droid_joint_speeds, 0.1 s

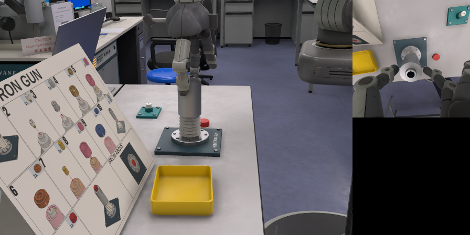R joints -54 29 3 89 -22 73 125, 390 488 157, 0 0 -100, 3 -100 0, 63, tips 0 -44 175, 30 125 157, 0 42 178, -30 123 158. Torso joints 737. Camera 109 1430 427, 30 -89 -34, -95 -31 -2

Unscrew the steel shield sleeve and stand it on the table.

[0.00, 0.00, 0.00, 0.00, 0.00, 0.00, 0.00, 0.62, 0.000, 0.035, 0.010, 0.000, 0.000, 0.000, 0.000, -0.043, 0.000, 0.000, 0.000, 0.000, 0.000]
